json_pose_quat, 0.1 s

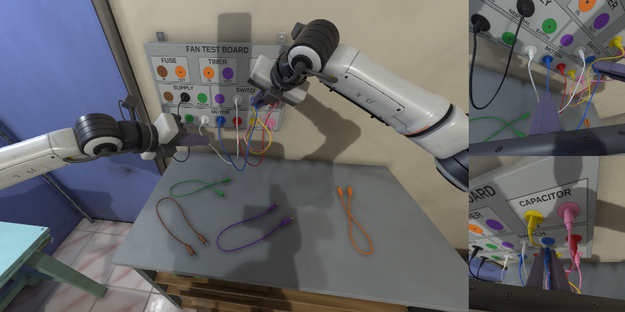R 664 -70 290, 73 21 -65, -11 -90 -42, 11. L 581 91 206, 65 -57 -50, -8 -70 71, 0. Base. Head 0 40. Camera 155 0 502, 77 0 -64, 0 -100 0
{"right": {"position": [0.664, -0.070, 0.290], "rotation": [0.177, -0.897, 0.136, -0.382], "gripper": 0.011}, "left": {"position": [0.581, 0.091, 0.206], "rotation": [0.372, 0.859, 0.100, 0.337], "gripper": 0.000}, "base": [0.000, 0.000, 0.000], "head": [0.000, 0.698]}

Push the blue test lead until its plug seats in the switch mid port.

{"right": {"position": [0.672, -0.071, 0.290], "rotation": [0.177, -0.896, 0.136, -0.385], "gripper": 0.000}, "left": {"position": [0.581, 0.092, 0.205]}}
